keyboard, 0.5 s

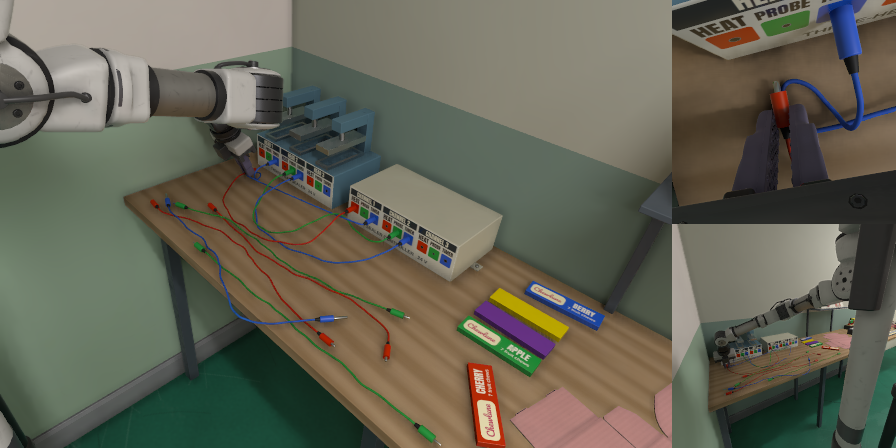R -188 612 1084, 29 92 27, 69 -1 -72, 10. Base. Camera 631, 4 58 82, 100 -6 0

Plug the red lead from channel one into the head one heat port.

> z13
